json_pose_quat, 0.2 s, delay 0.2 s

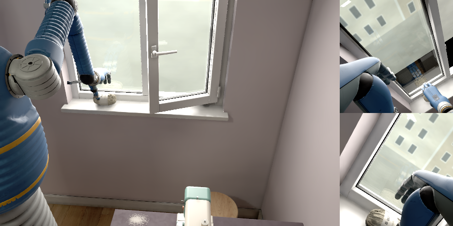R 834 -219 1118, 42 0 -91, 91 0 42, 104, tips 26 10 198, 37 140 200, 7 140 200, -22 141 194. L 644 -112 1656, 0 0 -100, -100 0 0, 154, tips 26 17 196, 37 -167 199, 7 -168 200, -22 -169 194. Camera -833 -796 1975, 85 6 -52, 8 -100 1
{"right": {"position": [0.834, -0.219, 1.118], "rotation": [0.152, 0.690, 0.692, 0.150], "gripper": 0.104, "thumb": [0.026, 0.010, 0.198], "index": [0.037, 0.140, 0.200], "middle": [0.007, 0.140, 0.200], "ring": [-0.022, 0.141, 0.194]}, "left": {"position": [0.644, -0.112, 1.656], "rotation": [0.000, -0.707, 0.707, 0.001], "gripper": 0.154, "thumb": [0.026, 0.017, 0.196], "index": [0.037, -0.167, 0.199], "middle": [0.007, -0.168, 0.200], "ring": [-0.022, -0.169, 0.194]}}

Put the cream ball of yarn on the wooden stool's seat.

{"right": {"position": [0.840, -0.220, 1.103], "thumb": [0.027, 0.009, 0.198]}}
